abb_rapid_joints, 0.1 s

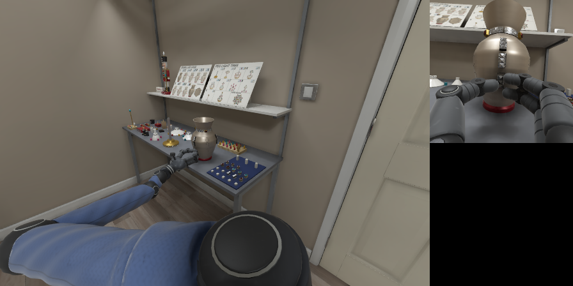R joints 75 -5 108 97 -27 26 11, 497 -955 834, -40 -87 28, -91 41 1, 6, tips 0 -16 159, 15 13 160, -15 13 160. Torso joints 431. Base. Head -72 22. Camera 84 -94 1284, 28 -88 -38, -95 -31 0
MoveAbsJ [75.1,-4.7,107.5,96.9,-27.2,25.7,11.4], vmax, fine, tool0;
g_MoveTo 6.4;
Set_thumb [0.0,-16.3,159.3];
Set_index [15.2,12.6,160.1];
Set_middle [-15.2,12.6,160.1];
Set_torso [430.9];
Set_base [0.0,0.0,0.0];
Set_head [-72.2,22.3];

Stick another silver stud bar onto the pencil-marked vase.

MoveAbsJ [75.1,-3.8,107.7,96.6,-27.7,25.2,11.4], vmax, fine, tool0;
g_MoveTo 0.0;
Set_thumb [0.0,-9.6,155.7];
Set_index [15.2,8.0,157.7];
Set_middle [-15.2,8.0,157.7];
Set_base [0.1,0.1,0.0];
Set_head [-72.1,22.4];
